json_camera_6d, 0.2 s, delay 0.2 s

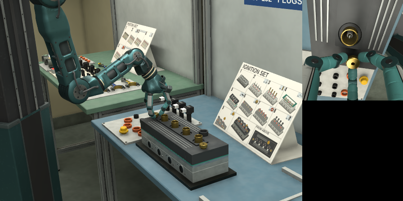R 18 51 1668, 6 95 32, -99 9 -10, 24, tips 0 -20 151, 18 10 152, -18 11 152. Base. Camera 715, -6 -94 -33
{"arm": {"position": [0.018, 0.051, 1.668], "rotation": [0.123, 0.312, -0.942, -0.991, 0.092, -0.099], "gripper": 0.024, "thumb": [0.000, -0.020, 0.151], "index": [0.018, 0.010, 0.152], "middle": [-0.018, 0.011, 0.152]}, "base": [0.000, 0.000, 0.000]}

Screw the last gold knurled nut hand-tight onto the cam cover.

{"arm": {"position": [0.018, 0.052, 1.667], "rotation": [-0.016, 0.327, -0.945, -0.998, 0.044, 0.033], "gripper": 0.005, "thumb": [0.000, -0.010, 0.147], "index": [0.004, 0.002, 0.144], "middle": [-0.003, 0.002, 0.144]}, "base": [0.000, 0.000, 0.000]}
